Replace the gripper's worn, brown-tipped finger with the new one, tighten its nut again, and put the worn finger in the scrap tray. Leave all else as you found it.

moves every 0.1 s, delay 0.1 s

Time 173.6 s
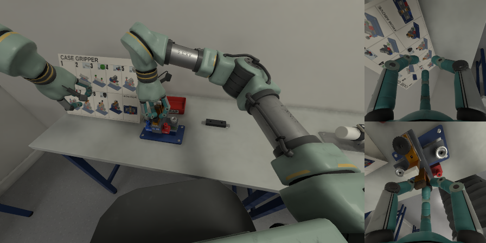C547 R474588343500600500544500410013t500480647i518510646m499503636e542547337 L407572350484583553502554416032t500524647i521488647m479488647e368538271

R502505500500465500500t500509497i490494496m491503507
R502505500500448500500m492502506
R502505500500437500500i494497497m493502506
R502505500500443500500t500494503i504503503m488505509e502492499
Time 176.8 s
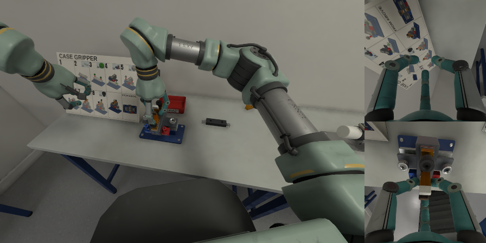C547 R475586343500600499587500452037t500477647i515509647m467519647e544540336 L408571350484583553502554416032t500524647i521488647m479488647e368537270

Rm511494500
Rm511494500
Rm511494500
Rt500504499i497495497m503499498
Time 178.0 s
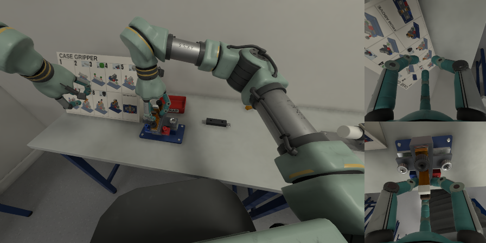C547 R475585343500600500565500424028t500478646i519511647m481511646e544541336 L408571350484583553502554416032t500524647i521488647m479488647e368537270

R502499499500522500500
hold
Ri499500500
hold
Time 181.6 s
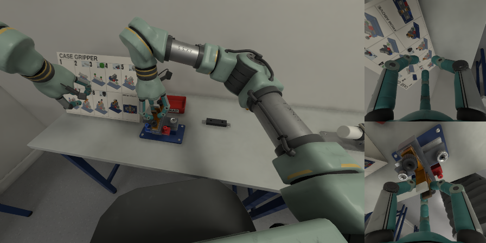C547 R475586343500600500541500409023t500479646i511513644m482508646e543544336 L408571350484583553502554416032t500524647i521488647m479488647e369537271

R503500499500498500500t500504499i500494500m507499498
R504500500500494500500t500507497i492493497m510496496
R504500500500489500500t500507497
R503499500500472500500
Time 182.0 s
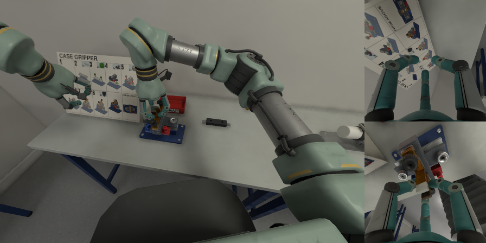C547 R475586343500600500545500411016t500481646i513508645m489506644e543544336 L408571350484583553502554416032t500524647i521488647m479488647e369537271

R502499499500454500500t500506498m503498498
R502498500500440500500
R501498499500437500500t500503499i497496498m502499499
R500498499500454501500t500502500i499497500m502500500e500494499
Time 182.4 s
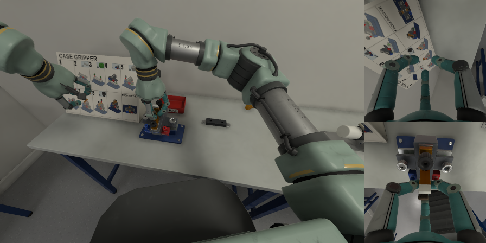C547 R475586343500600500586500449012t500484645i510507644m488506644e544540336 L408571350484583553502554416032t500524647i521488647m479488647e368537270

Ri500498500m505499499
R501499498500493501500t500504499i501494500m508498497
Rt500505498i499492498
Rt500504498i499493498m504498498
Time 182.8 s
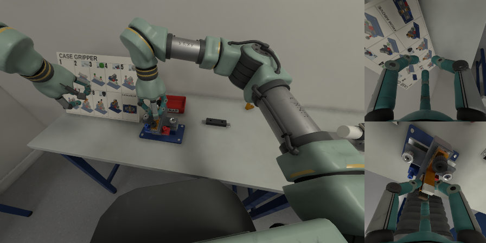C547 R475586343500600500597500477013t500483646i510509645m488506645e544538335 L407571350484583553502554416032t500524647i521488647m479488647e368537271

R501499500500501500500t500502499i499496499m502499499
R501499500500505500500t500501500i500498500m501500500
R501499499500511500500t500499500i501501500m500501500
R501499499500528500500t500498500i502501500m498501500
R501499499500547500500t500497500i503502500m497502500
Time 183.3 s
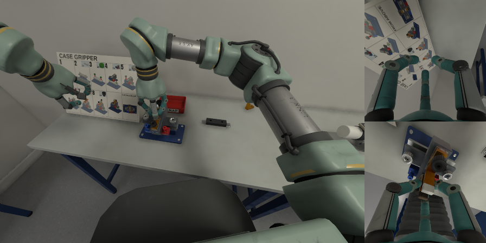C547 R475586343500600500596500471014t500483646i510510645m488506645e544539336 L407571350484583553502554416032t500524647i521488647m479488647e368537271

R501499499500560500500t500497500i503502500
R501499498500562500500t500499500
R501499498500545500500e496511501
R501499498500524500500
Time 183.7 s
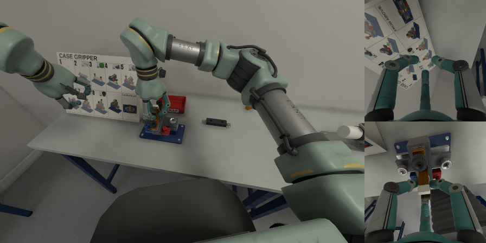C547 R475586343500600500559500420021t500479646i513511645m485508645e544542336 L408571350484583553502554416032t500524647i521488647m479488647e368537270

hold
hold
R504499500t500502499
Rt500503500i504499501m500501501
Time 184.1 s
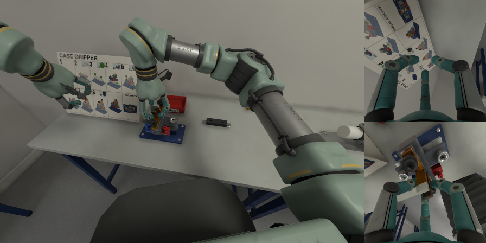C547 R475586343500600500541500409023t500479646i514512645m485508646e543543336 L408571350484583553502554416032t500524647i521488647m479488647e369537271

R504499500500499500500t500502499i501497500m501500500
R504499500500497500500t500505498i497495498m505497498
R504500500500494500500t500508497i492494497m509495496
R504499499500489500500i492495497
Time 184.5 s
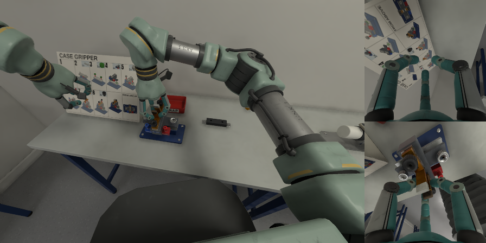C547 R475586343500600500542500409022t500479646i516510645m486508646e544543336 L408571350484583553502554416032t500524647i521488647m479488647e369537271

R503499499500473500500
R503498499500454500500t500506498i494496497e500491499
R502498500500440500500i494496497m504498498
R501498499500437500500t500503499i497496499m503498499
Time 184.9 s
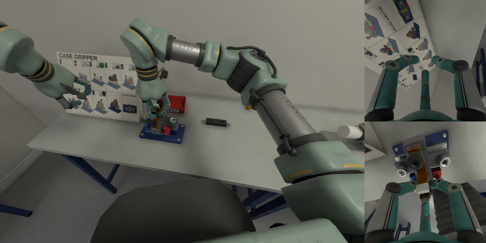C547 R475586343500600500567500426011t500484645i511508644m491505644e544541336 L408571350484583553502554416032t500524647i521488647m479488647e368537271

R500499499500454500500t500502499i500498500m504499498
Ri502499501m508498496
R501499498500493500500t500504498i503496500m510498495
Rt500505498i500493499m508497496
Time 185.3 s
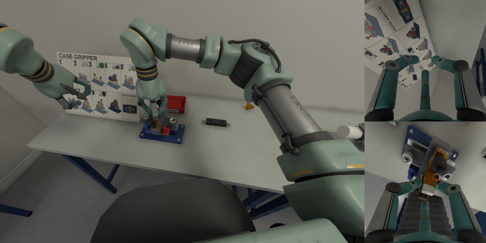C547 R475586343500600500597500476013t500483645i510510644m489506645e544538335 L408571350484583553502554416032t500524647i521488647m479488647e368537270

Ri498493498
Ri497493498
hold
R501499500500502500500t500503499i499496499m503499498
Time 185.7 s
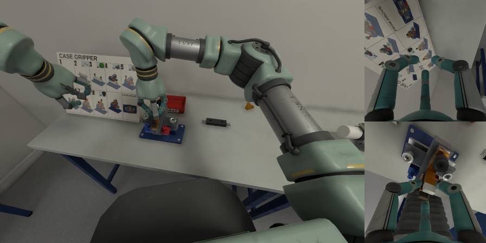C547 R475586343500600500597500477012t500483645i511509645m490505644e544537335 L408571350484583553502554416032t500524647i521488647m479488647e368537271

R501499500500507500500t500501500i500499500m501500500
R500499500500519500500t500499500i501501500m499501500
R501499500500538500500t500497500i503501500m498501500e496513502
R501499499500554500500i502501500
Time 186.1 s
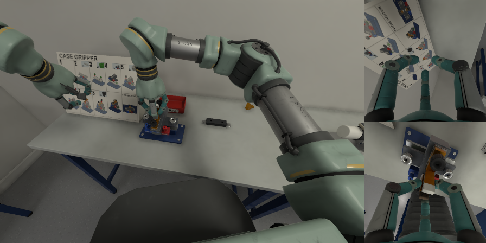C547 R475586343500600500593500463015t500482646i512510645m489506645e544538335 L408571350484583553502554416032t500524647i521488647m479488647e368537271

R501499499500563501500
R501498498500555500500t500501500
R501499498500534500500t500501500
hold
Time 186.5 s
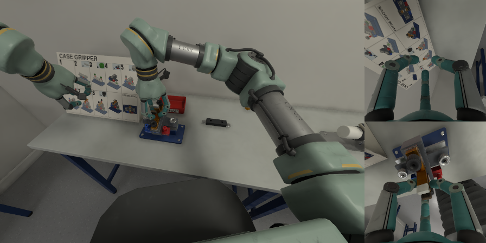C547 R475586343500600500547500412019t500479646i514511645m488507644e543543336 L408571350484583553502554416032t500524647i521488647m479488647e368537270

hold
Rt500503499
hold
Rt500501500i502499501m497502502
R503499500500499500500t500503499i498496499m501500500
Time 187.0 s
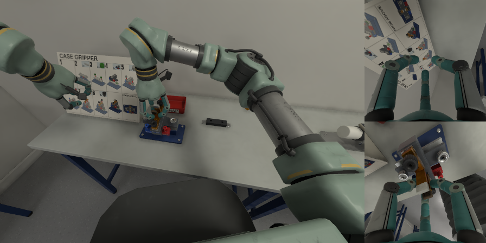C547 R475586343500600500542500409020t500480646i515511645m488507644e543544336 L408571350484583553502554416032t500524647i521488647m479488647e369537271

R504499500500497500500t500506498i494494497m506497498
R504499500500493500500t500507497i493494496
R503499499500482500500t500507497i493495496m506496497
R503499499500463500500t500506498
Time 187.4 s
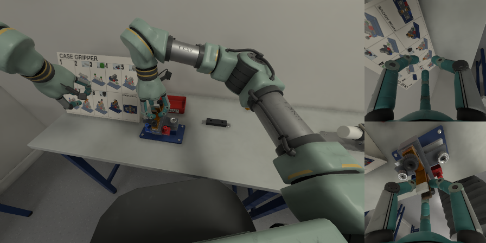C547 R475586343500600500547500412014t500482645i514508645m491505644e543544336 L408571350484583553502554416032t500524647i521488647m479488647e369537271

R502498499500446500500
R501498499500436500500t500503499i497496499m502499499e500489498
R500498499500444500500t500502499i500498500m503500499
R500499498500466501500i501500502m506499498
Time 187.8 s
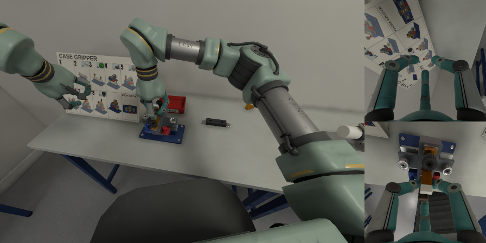C547 R475586343500600500591500458013t500483645i510507643m488505645e544539335 L408571350484583553502554416032t500524647i521488647m479488647e368537270

R501499499500486501500t500503499i501497500m507498497
Rt500503499i499494499
Rt500504499i497493497m506498497
R501499500
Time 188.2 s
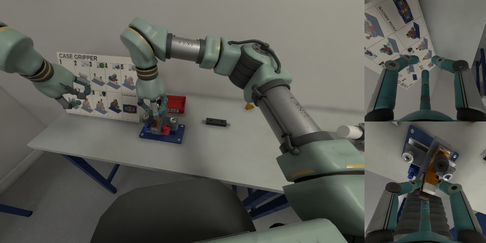C547 R475586343500600500597500477013t500484645i512510645m490505644e544538335 L407571350484583553502554416032t500524647i521488647m479488647e368537271

R501499500500502500500t500502499i498496499m504499498
R501499500500506500500t500500499i500499500m501500500
R501499500500517500500t500498500i501501500m499501500
R501499499500536500500t500497500i503501500m498501500
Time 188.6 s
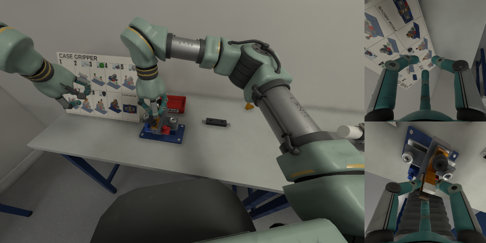C547 R475585343500600500596500472013t500483645i512510645m490505644e544538335 L408571350484583553502554416032t500524647i521488647m479488647e368537271

R501499499500553500500m498501500
R501499498500563500500i502501500
R501499498500557500500t500501500
R501498498500536500500t500501500e496511501
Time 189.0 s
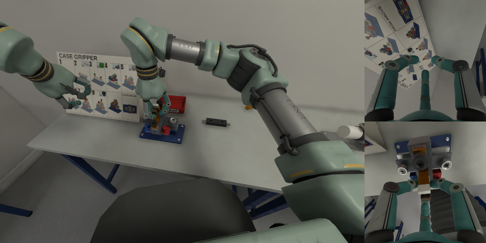C547 R475586343500600500561500421019t500480645i515511645m488506645e544541336 L408571350484583553502554416032t500524647i521488647m479488647e368537270

R502499499500516500500
Rt500502499
Rt500503499i499500500
hold
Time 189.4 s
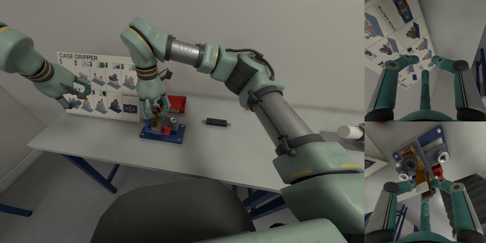C547 R475585343500600500542500409020t500480645i515512645m488506645e543544336 L408571350484583553502554416032t500524647i521488647m479488647e369537271

Rt500501501i504499501m497502502
R503499499500499500500t500501500i499497500m501500500
R503499499500497500500t500504499i495495498m505498498
R503499499500493500500t500507497i491494496m508496496
R503499499500483500500m507496497
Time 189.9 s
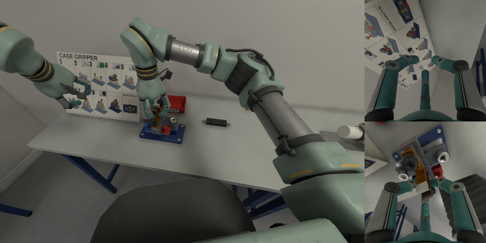C547 R475585343500600500543500410019t500480646i516510645m488507645e543544336 L408571350484583553502554416032t500524647i521488647m479488647e369537271

R503499500500464500500m505497498
R502498500500447500500
R501498499500437500500t500503499i497496499m503499499
R500498499500443500500t500502500i500498501
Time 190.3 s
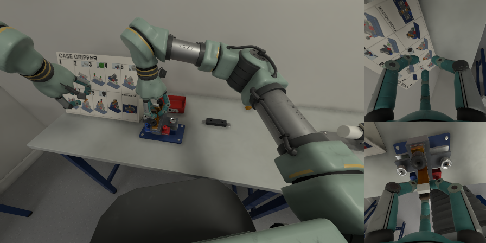C547 R475586343500600500573500431011t500484645i512508644m491505644e544541336 L408571350484583553502554416032t500524647i521488647m479488647e368537270

R501499498500464500500i501499501m506498497
R501499499i500498500
Rt500502499i498495498m506497497e498506501
hold
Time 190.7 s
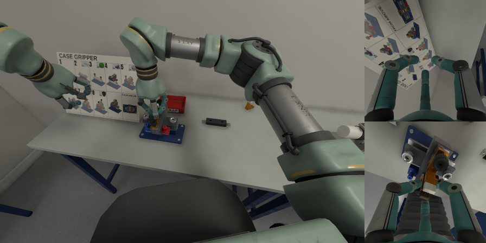C547 R475586343500600500597500476012t500484645i513510645m491505644e544537335 L408571350484583553502554416032t500524647i521488647m479488647e368537271

Rt500504498i496493497m507497496
Ri496493497
R500499499500501500500t500503499i497496498m504498498
R500499499500506500500t500501500i499500500m501500500
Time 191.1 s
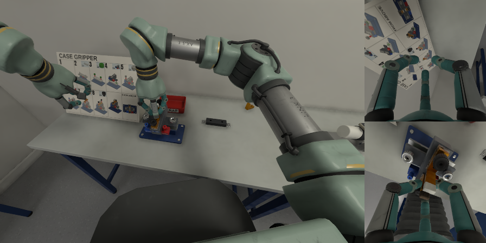C547 R475586343500600500597500476011t500484645i512509645m492504644e544538335 L407571350484583553502554416032t500524647i521488647m479488647e368537271

R500498499500517500500t500498500i501501500m499501500
R500498499500536500500t500497500i502501500m498501500
R501499499500553500500t500496500i503501500m497501500
R502499499500563500500t500499500
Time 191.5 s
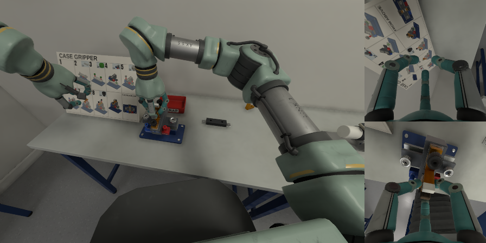C547 R475585343500600500587500450016t500482645i514510645m490506645e544539335 L408571350484583553502554416032t500524647i521488647m479488647e368537270

R502499498500557500500i501501500
R501498498501536500500i500501500
R501499499
R503499499500504500500
